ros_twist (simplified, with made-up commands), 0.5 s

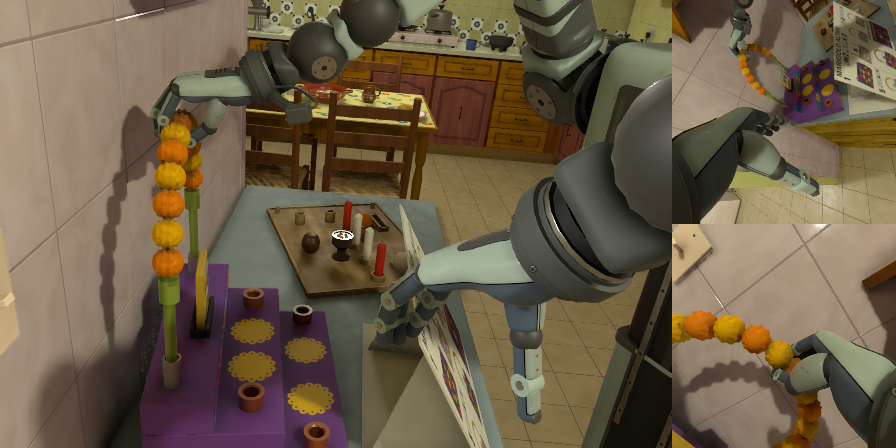R 651 -239 396, 41 -19 -89, 87 -21 44, 0, tips 13 37 101, 17 46 103, 4 47 103, -10 48 101. L 546 204 377, 0 0 -100, -28 96 0, 81, tips 13 10 103, 18 -89 104, 3 -89 105, -11 -90 102. Base. Camera 770 446 614, -41 -81 -41, -91 41 8

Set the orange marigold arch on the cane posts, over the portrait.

right_twist: {linear: {x: 0.000, y: 0.000, z: -0.003}, angular: {x: 0.00, y: 0.00, z: 0.00}}
right_gripper: {position: 0.000}
right_thumb: {thumb_x: -0.003, thumb_y: -0.001, thumb_z: 0.001}
right_index: {index_x: 0.001, index_y: -0.003, index_z: -0.001}
right_middle: {middle_x: 0.000, middle_y: 0.000, middle_z: 0.000}
right_ring: {ring_x: 0.000, ring_y: -0.004, ring_z: 0.000}
left_twist: {linear: {x: 0.000, y: 0.000, z: 0.000}, angular: {x: 0.00, y: 0.00, z: 0.00}}
left_gripper: {position: 0.081}
left_thumb: {thumb_x: 0.000, thumb_y: 0.000, thumb_z: 0.000}
left_index: {index_x: 0.000, index_y: 0.000, index_z: 0.000}
left_middle: {middle_x: 0.000, middle_y: 0.000, middle_z: 0.000}
left_ring: {ring_x: 0.000, ring_y: 0.000, ring_z: 0.000}
cmd_vel: {linear: {x: 0.000, y: 0.000}, angular: {z: 0.000}}
